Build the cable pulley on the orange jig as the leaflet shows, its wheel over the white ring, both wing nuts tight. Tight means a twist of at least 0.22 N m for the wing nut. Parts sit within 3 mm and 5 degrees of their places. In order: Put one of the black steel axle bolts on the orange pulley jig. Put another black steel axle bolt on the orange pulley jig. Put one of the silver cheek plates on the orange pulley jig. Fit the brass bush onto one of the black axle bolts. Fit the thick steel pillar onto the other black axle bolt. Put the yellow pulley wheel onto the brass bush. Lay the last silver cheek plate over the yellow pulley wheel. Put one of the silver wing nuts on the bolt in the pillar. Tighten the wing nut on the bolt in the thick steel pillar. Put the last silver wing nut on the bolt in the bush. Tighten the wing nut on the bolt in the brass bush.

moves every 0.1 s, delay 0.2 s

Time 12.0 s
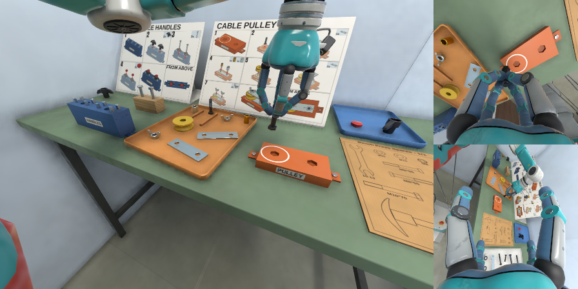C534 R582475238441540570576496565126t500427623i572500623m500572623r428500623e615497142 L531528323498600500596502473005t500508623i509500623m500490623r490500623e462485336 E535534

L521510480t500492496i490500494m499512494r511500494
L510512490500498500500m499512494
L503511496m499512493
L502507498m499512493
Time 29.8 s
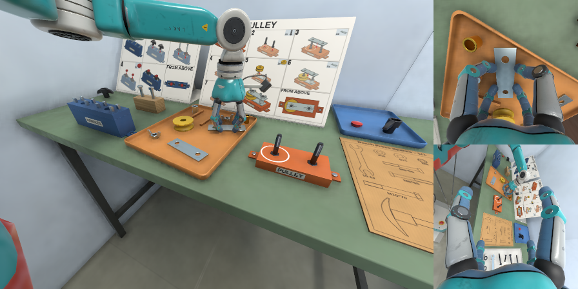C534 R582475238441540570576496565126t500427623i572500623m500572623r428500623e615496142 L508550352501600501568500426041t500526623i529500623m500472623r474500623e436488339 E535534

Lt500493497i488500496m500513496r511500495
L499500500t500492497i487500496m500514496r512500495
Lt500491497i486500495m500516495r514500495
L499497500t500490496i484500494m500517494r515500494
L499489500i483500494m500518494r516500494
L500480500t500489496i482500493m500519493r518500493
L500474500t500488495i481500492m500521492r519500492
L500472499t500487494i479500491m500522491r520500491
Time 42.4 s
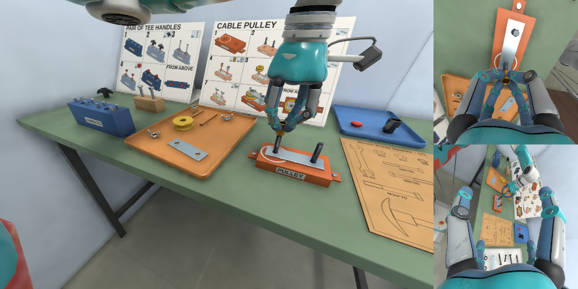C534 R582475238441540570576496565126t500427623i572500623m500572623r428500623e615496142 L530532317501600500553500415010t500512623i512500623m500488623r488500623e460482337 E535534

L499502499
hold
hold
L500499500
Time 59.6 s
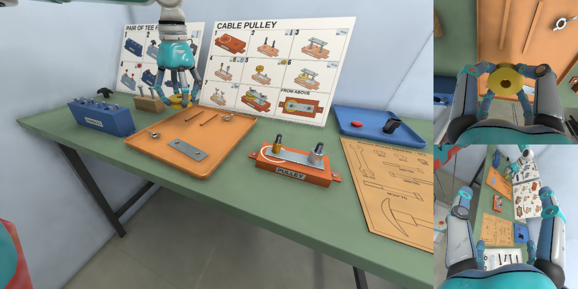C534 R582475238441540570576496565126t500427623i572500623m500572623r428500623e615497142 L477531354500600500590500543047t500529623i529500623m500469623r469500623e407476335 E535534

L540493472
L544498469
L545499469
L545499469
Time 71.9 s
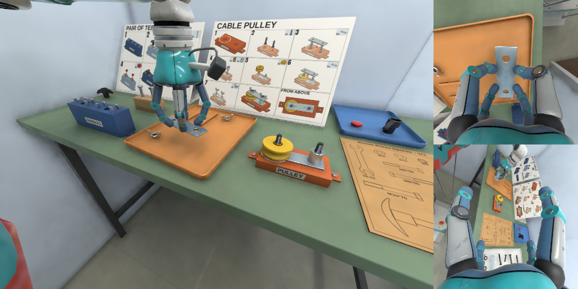C534 R582475238441540570576496565126t500427623i572500623m500572623r428500623e615496142 L483533326500600500511500401038t500525623i526500623m500474623r473500623e411476337 E535534

L549492489500494500500
L554497487500494500500e560506506
L555497487500494500500
L555497487500494499500
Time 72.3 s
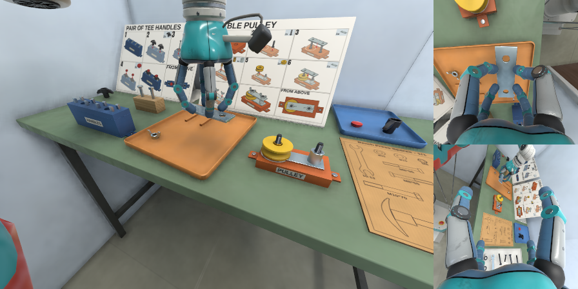C534 R582475238441540570576496565126t500427623i572500623m500572623r428500623e615496142 L498526323500600500519500402038t500525623i526500623m500474623r473500623e428477340 E535534

L554498487500494499500
L552499488501495499500
L547502489501495499500
L532508492500496499500
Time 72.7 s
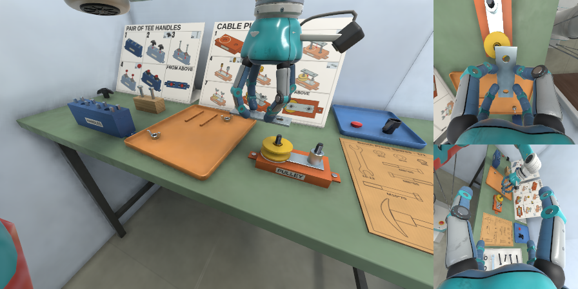C534 R582475238441540570576496565126t500427623i572500623m500572623r428500623e615497142 L522525317500600499527499404038t500525623i526500623m500474623r473500623e453479339 E535534

L515512496500497500500
L505511499
L503506499
L502502498500500499500
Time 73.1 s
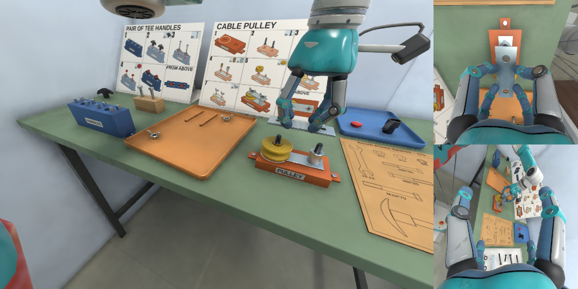C534 R582475238441540570576496565126t500427623i572500623m500572623r428500623e614497142 L537529314500600500533500406038t500525623i526500623m500473623r473500623e467480335 E535534

L500500499
hold
hold
hold
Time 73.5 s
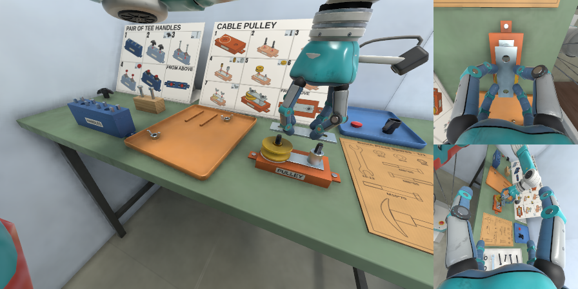C534 R582475238441540570576496565126t500427623i572500623m500572623r428500623e614497142 L538531314500600500534499406038t500525623i526500624m500473623r473500623e468482334 E535534

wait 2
L500502499
L500505498500500499500
L500506498
L500505499
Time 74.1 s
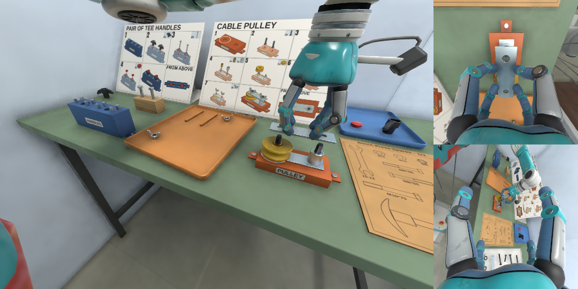C534 R582475238441540570576496565126t500427623i572500623m500572623r428500623e614497142 L538532314501600500534500406038t500525623i526500624m500473623r473500623e468482334 E535534

L500504499
L500503500
L500503500
L500502499
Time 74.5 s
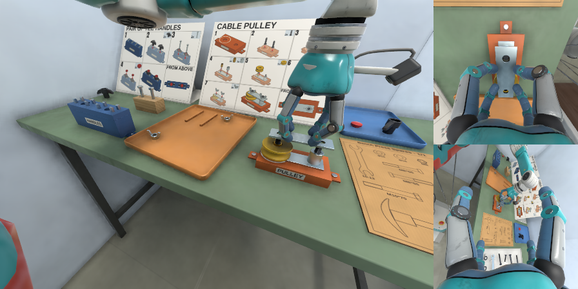C534 R582475238441540570576496565126t500427623i572500623m500572623r428500623e614497142 L538535313501600500534499406038t500525623i526500624m500473623r473500623e468484334 E535534

L500501499
hold
hold
hold
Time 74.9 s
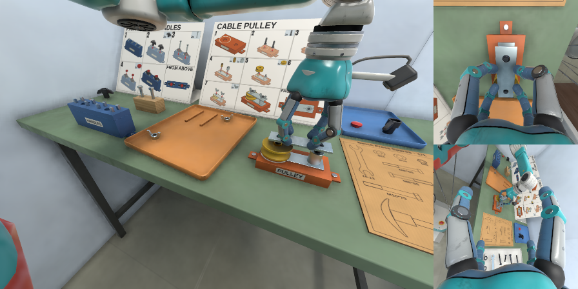C534 R582475238441540570576496565126t500427623i572500623m500572623r428500623e614497142 L538536313501600500534499406038t500525623i526500624m500473623r473500623e468484334 E535534

hold
L499502499
L499506499
L499505500
hold
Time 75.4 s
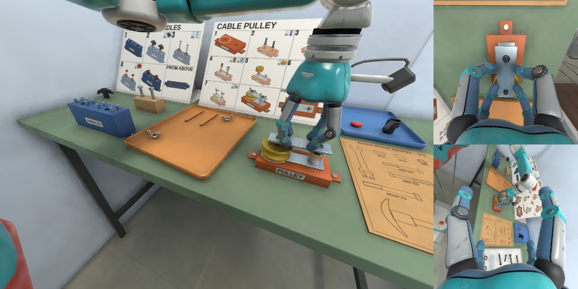C534 R582475238441540570576496565126t500427623i572500623m500572623r428500623e614497142 L538537313501600500534499406038t500525623i526500624m500473623r473500623e468485334 E535534

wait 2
L500499499t500484493i476500488m500524488r524500488
L500500499t500494497i487500494m500512495r513500495
Lt500504500i502500499m500498499r499500499
L499496499500499500500t500508501i507500500m500493500r494500500
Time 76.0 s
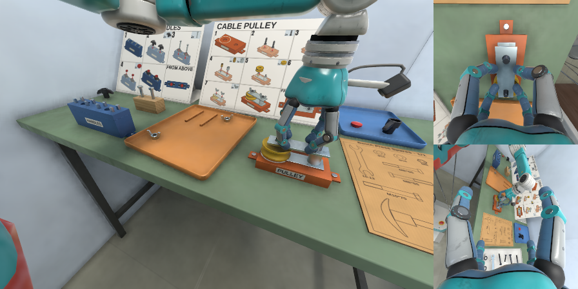C534 R582475238441540570576496565126t500427623i572500623m500572623r428500623e614497142 L538539313501600500534499406038t500525623i526500624m500473623r473500623e468486334 E535534

L499486500500498500500t500509501i509500500m500492500r493500500
L498476503500497500500t500506500i507500500
L492473513500494500500t500502500i503500500m500497500r497500500
L485475525500490500500t500495500i495500500m500504500r504500500
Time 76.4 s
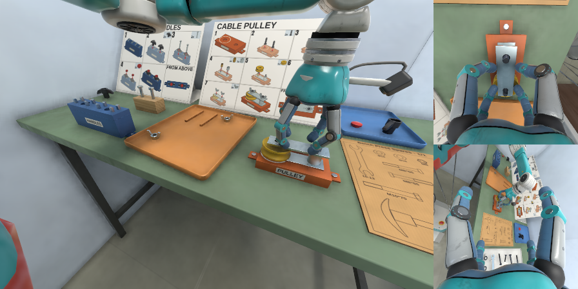C534 R582475238441540570576496565126t500427623i572500623m500572623r428500623e614497142 L538538313501600500535499406047t500531623i530500623m500470623r470500623e468485334 E535534

L477485537500488500500t500488500i488500500m500512500r512500500
L473494544500487500500t500488500i488500500r512500500
L471498547500486501500t500498499i497500499m500503499r503500499
L471498548500486501500t500492497i489500496m500511496r511500496
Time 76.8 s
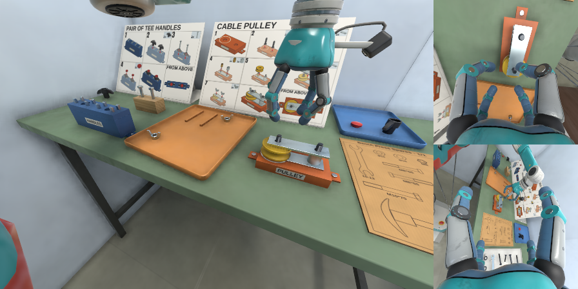C534 R582475238441540570576496565126t500427623i572500623m500572623r428500623e614497142 L532527324501600500547499412045t500529623i529500623m500470623r470500623e460479338 E535534

L471499548501487501500t500499500i498500500m500502500r502500500
L471500548501487500500t500492498i490500497m500510497r510500497
L471501547500487500500t500488495i484500493m500516493r516500493
L473504544500487500500t500501501i500500501m500499501r500500501
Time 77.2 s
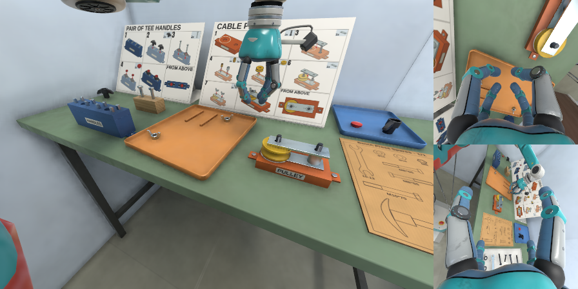C534 R582475238441540570576496565126t500427623i572500623m500572623r428500623e614497142 L521527342501600500562499422028t500521622i520500621m500479621r479500621e447478340 E535534

L481516532501488501500t500498500i495500499m500504499r505500499
L489527518501490501500t500507504i510500505m500491505r490500505
L495529507t500504502r493500503
L498523502i507500503
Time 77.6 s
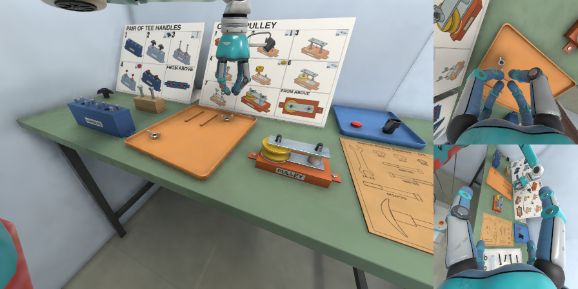C534 R582475238441540570576496565126t500427623i572500623m500572623r428500623e615497142 L509531363500600500577500437017t500516621i513500620m500486620r487500620e440478341 E535534

L499514499
L500506499
L500501499
hold
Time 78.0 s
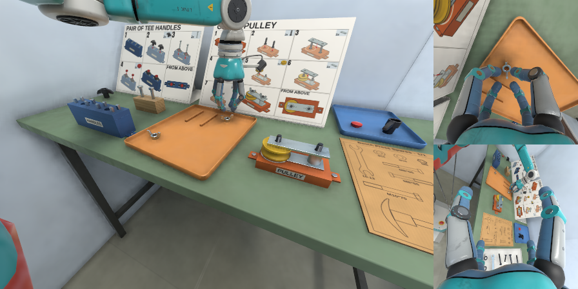C534 R582475238441540570576496565126t500427623i572500623m500572623r428500623e615497142 L508541365500600500580500440026t500520623i520500623m500480623r481500623e440483340 E535534

hold
hold
hold
L500505499500496500500
L500512499500494500500
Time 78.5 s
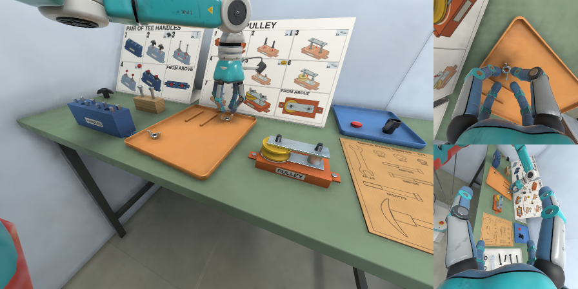C534 R582475238441540570576496565126t500427623i572500623m500572623r428500623e614497142 L508542365500600500580500440026t500520623i520500623m500480623r480500623e440483340 E535534

L500515499500496500500
L500514499t500496500i496500500m500504500r504500500
L500511499t500495500i495500500m500505500
L499507499t500495500i495500500m500505500r505500500
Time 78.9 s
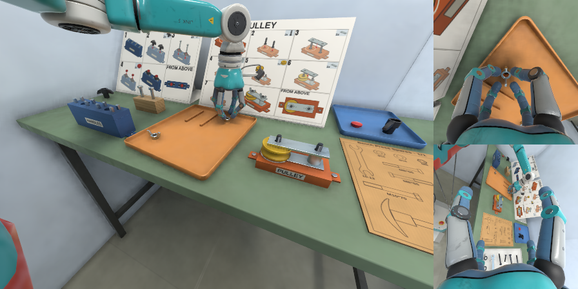C534 R582475238441540570576496565126t500427623i572500623m500572623r428500623e614497142 L508547365500600500584500445026t500520623i520500623m500480623r480500623e440485340 E535534

L499503500t500495500i494500500m500505500r505500500
Lt500495500i494500500m500505500r505500500
Lt500499499i498500499m500502499r501500499
Lt500496497i494500496m500507496r507500496
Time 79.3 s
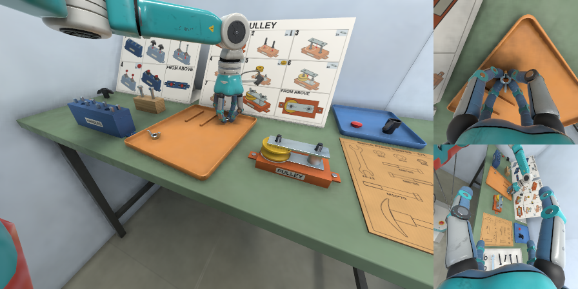C534 R582475238441540570576496565126t500427623i572500623m500572623r428500623e615497142 L508550365500600500584500445016t500514624i514500624m500485624r485500624e441487339 E535534

Lt500492495i489500493m500512493r512500493
Lt500491495i487500493m500514493r514500493
L500497499r513500494
L500489499
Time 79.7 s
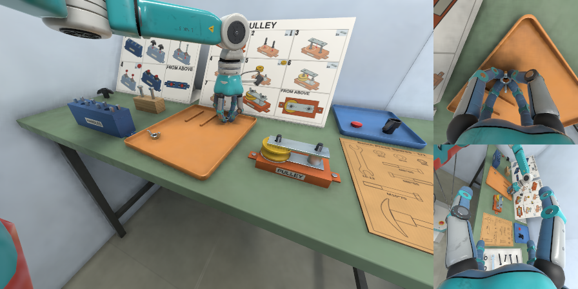C534 R582475238441540570576496565126t500427623i572500623m500572623r428500623e614497142 L508550365500600500584500445014t500514623i513500623m500486623r486500623e441487339 E535534

L500479500r512500494
L500472500
L500470500500499500500
L500470500499498500500
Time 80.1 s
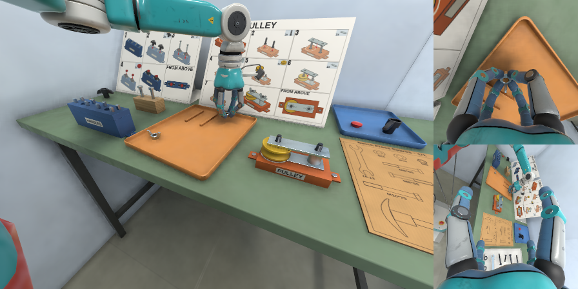C534 R582475238441540570576496565126t500427623i572500623m500572623r428500623e614497142 L508545364500600500583500445013t500513622i513500623m500486623r486500623e440485340 E535534

L501470498500496500500
L506470490500493500500
L513472481500489500500
L522482469500486500500
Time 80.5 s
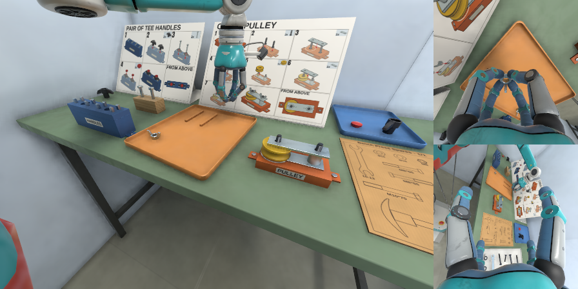C534 R582475238441540570576496565126t500427623i572500623m500572623r428500623e615497142 L509532364500600500586500449013t500513622i513500623m500486623r486500623e440479341 E535534

L528491459500485500500
L531497455500484500500
L531497455500484500500e529509495
L531497454500484500500e531507494
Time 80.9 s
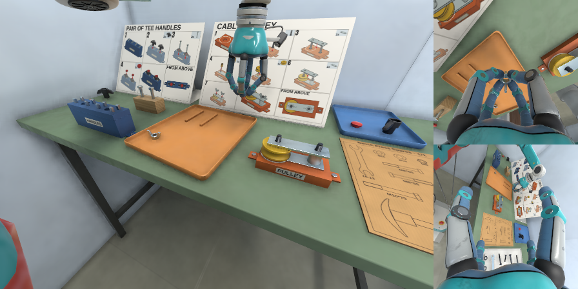C534 R582475238441540570576496565126t500427623i572500623m500572623r428500623e614497142 L519526349500600500595500467013t500513622i513500623m500486623r486500623e445477341 E535534

L531498454500483500500e533505492
L532497455500483500500
L532497455500484500500
L530500456500484500500
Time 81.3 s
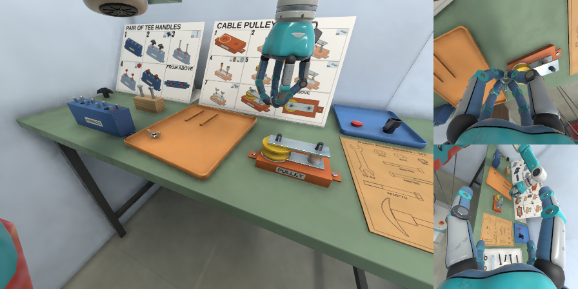C534 R582475238441540570576497565126t500427623i572500623m500572623r428500623e615497142 L532525330500600500600500491013t500513622i513500623m500486623r486500623e459479338 E535534

L526503460500485499500
L517508473500489499500
L509512487500493500500
L503511495500495500500
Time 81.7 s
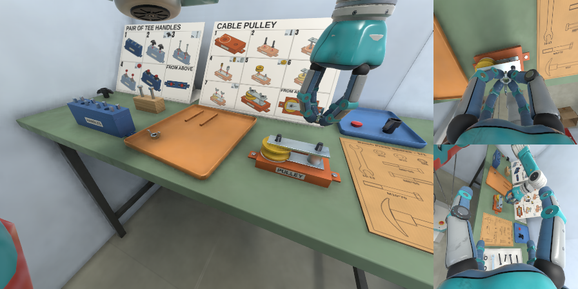C534 R582475238441540570576496565126t500427623i572500623m500572623r428500623e615497142 L544527312500600500599500514013t500513622i513500623m500486623r486500623e474481332 E535534

L502506497
L501502498500499500500
L500501499500499500500
hold
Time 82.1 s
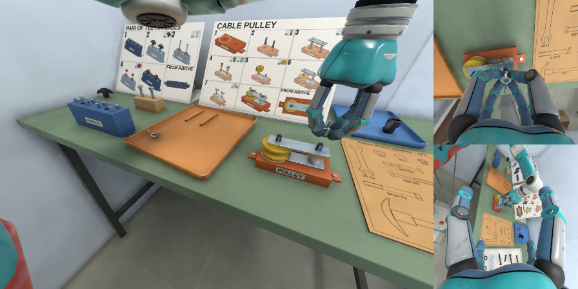C534 R582475238441540570576496565126t500427623i572500623m500572623r428500623e615497142 L546531310500600500598500520013t500513622i513500623m500486623r486500623e477483330 E535534

hold
hold
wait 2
L499502499499500501500
L498505499498500502500
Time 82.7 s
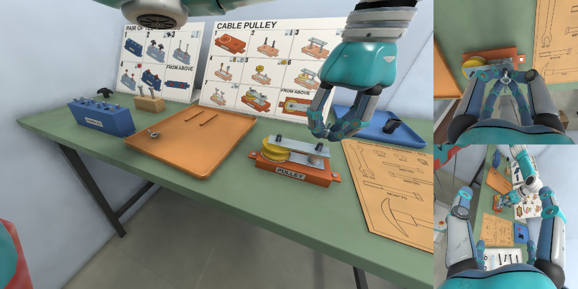C534 R582475238441540570576496565126t500427623i572500623m500572623r428500623e615497142 L546531310500600499598500521013t500513622i513500623m500486623r486500623e477484330 E535534

L498507500
L499506500
L500504499
L500503499
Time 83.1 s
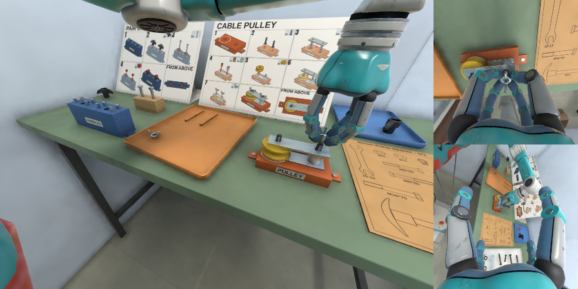C534 R582475238441540570576496565126t500427623i572500623m500572623r428500623e615497142 L546534310498600498598503521013t500513622i513500623m500486623r486500623e477485329 E535534

L499503499
L499503500
Lt500492496i488501494m500513493r513501493
hold
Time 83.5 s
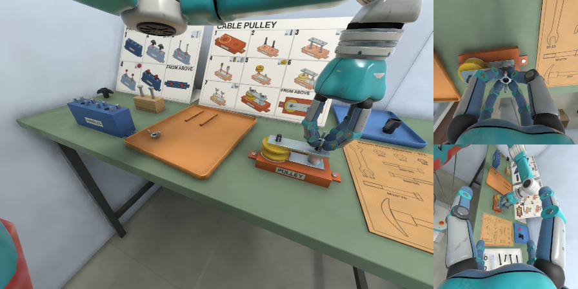C534 R582475238441540570576496565126t500427623i572500623m500572623r428500623e615497142 L546536310498600498598502521013t500513622i513500623m500486623r486500623e477486329 E535534

hold
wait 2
L500497499501505499500t500496498i494500497m500507497r507500497
L499496499502513498500t500501500i499500500m500501500r501500500
L499496499502529498500t500501500i501500500m500499500r499500500
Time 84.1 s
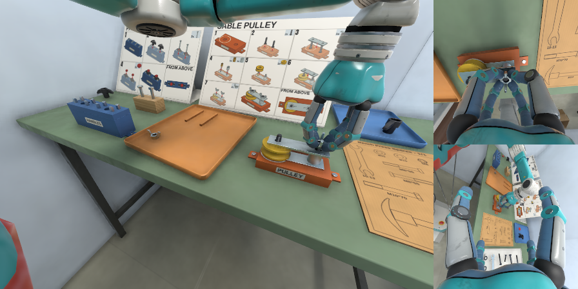C534 R582475238441540570576496565126t500427623i572500623m500572623r428500623e615497142 L546536310498600498598503521013t500513622i513500623m500486623r486500623e477486329 E535534

L499497500501545499500t500502500i502500500m500498500r498500500
L500498500500552500500m500499499
L500498500499554500500r500500499
L499498500499554500500
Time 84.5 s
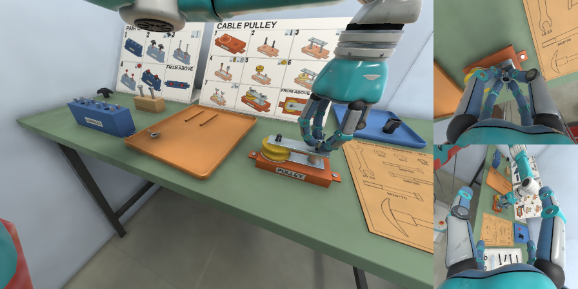C534 R582475238441540570576496565126t500427623i572500623m500572623r428500623e615497142 L546536310500600500598500480018t500516623i515500623m500484623r484500623e476484330 E535534

L499498500500555500500i500500499e501499500
L500498499500555500500t500499500
L500499499500554501500
L499498500500554500500
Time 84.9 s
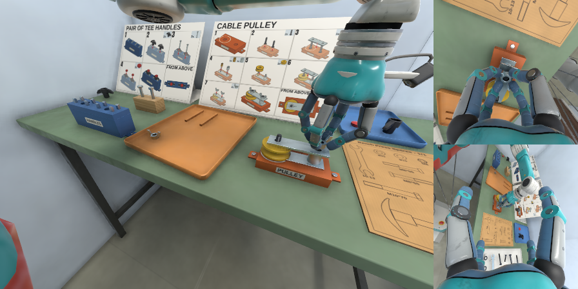C534 R582475238441540570576496565126t500427623i572500623m500572623r428500623e615497142 L546536310500600500553500415019t500516623i516500623m500484623r483500623e476482330 E535534

L499498500500554500500i499500500r502500499
L499498500500555500500
L500499500499555501500
L500499499499554501500i498500499
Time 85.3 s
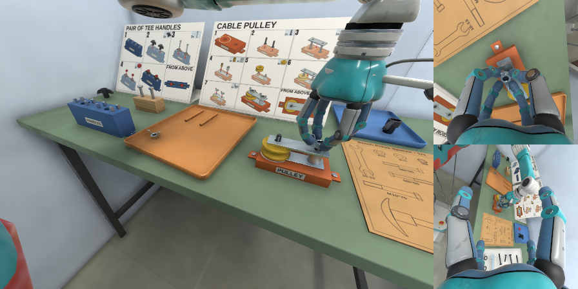C534 R582475238441540570576496565126t500427623i572500623m500572623r428500623e615497142 L546536310500600500476500403018t500516623i517500623m500484623r483500623e476480331 E535534

L500498499500554500500
L499498500500554500500i497500499r502500499
L499497500500551500500
L500488500500532500500
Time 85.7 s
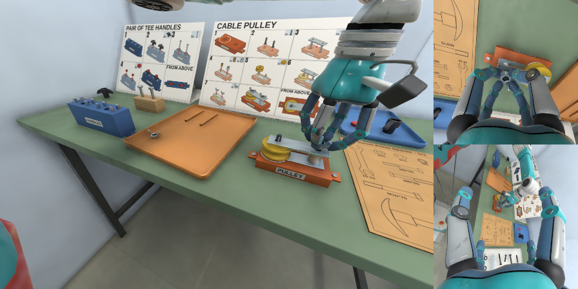C534 R582475238441540570576496565126t500427623i572500623m500572623r428500623e615497142 L546536310500600500413500451018t500516623i517500623m500484623r483500623e477478331 E535534

L499480500500512500500
L499484499i497500499
Li499500499m500499500
Lt500501500i501500500r499500501
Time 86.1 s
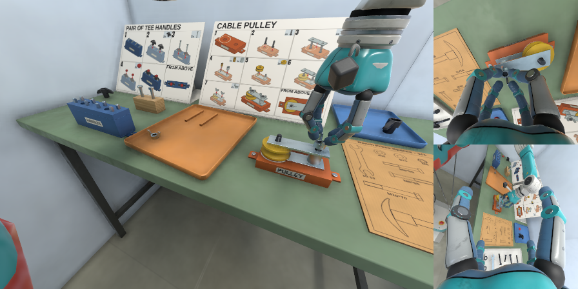C534 R582475238441540570576496565126t500427623i572500623m500572623r428500623e615497142 L546532310500600500400500497018t500515623i516500623m500484623r484500622e476474331 E535534

Li503500501r498500501
L500499500500496500500t500501500
L500499500500477500500t500501500
L500499499500456500500
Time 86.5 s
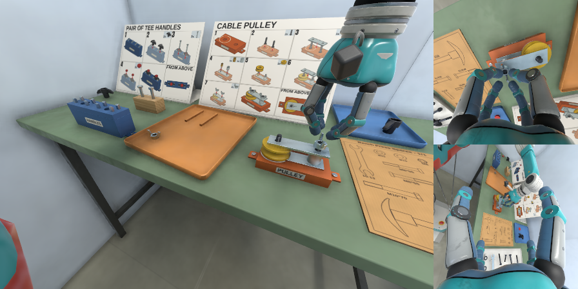C534 R582475238441540570576496565126t500427623i572500623m500572623r428500623e615497142 L546530310500600500400500497019t500516623i516500622m500483623r484500623e476474331 E535534

L499499499500446500500
L499498499501445500500e498507500
L499498500501445500500
L500499499500444499500
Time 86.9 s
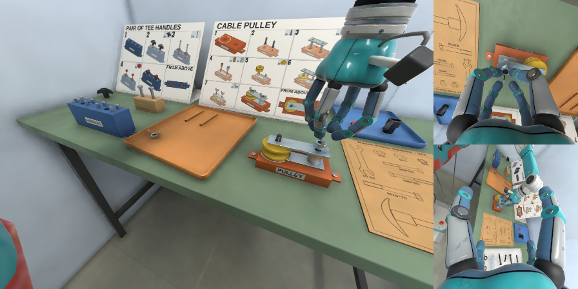C534 R582475238441540570576496565126t500427623i572500623m500572623r428500623e615497142 L546530310500600500422500438020t500517623i517500623m500483623r483500623e477474331 E535534

L500499500500444499500
L500499500501445500500
L500498499501444500500
L500498499500444500500
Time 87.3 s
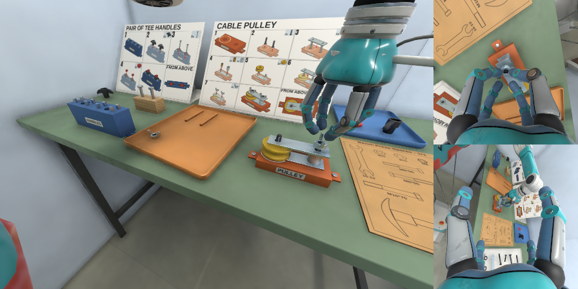C534 R582475238441540570576496565126t500427623i572500623m500572623r428500623e615497142 L546530310500600500493500400020t500517623i517500623m500483623r483500623e476477331 E535534

L499499499500444499500
L499499499501445500500
L499499500501445500500
L500499500500444500500
